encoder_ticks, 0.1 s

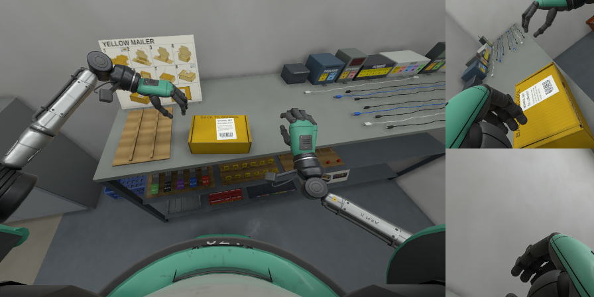R joints -9 57 -30 131 -75 -51 110, 459 -200 1020, 91 4 -40, 40 1 92, 22, tips 15 28 124, 21 65 126, 4 65 125, -12 66 121, -28 68 110. L joints 49 46 -36 89 102 -75 -55, 511 162 1015, 5 -26 -97, -18 95 -26, 32, tips 15 -24 124, 21 -70 126, 4 -70 125, -12 -71 121, -27 -73 109. Torso joints 312. Base. Head 0 50. Camera 102 0 1359, 59 0 -80, 0 -100 0
1947,2700,1705,3536,1190,1472,3302,22,15,28,124,21,65,126,4,65,125,-12,66,121,-28,68,110,2602,2576,1643,3063,3205,1196,1421,32,15,-24,124,21,-70,126,4,-70,125,-12,-71,121,-27,-73,109,312,0,0,2048,2047,2618

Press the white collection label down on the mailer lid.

done
